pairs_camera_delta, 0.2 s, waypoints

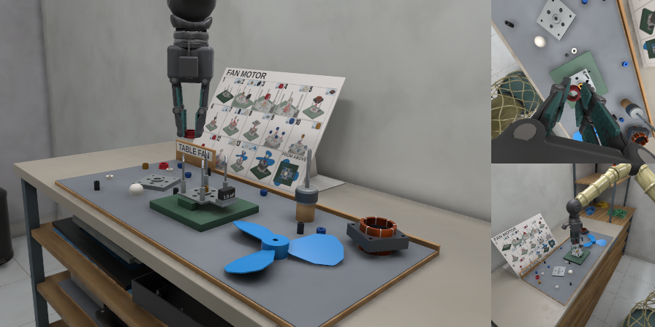R -105 -73 846, -4 97 26, 100 3 2, 20. Camera 326, 3 -97 -26

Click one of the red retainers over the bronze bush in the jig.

position x=+22 y=+36 z=-4 rotation rx=-0.3 ry=+0.1 rz=-0.3 grip=-10
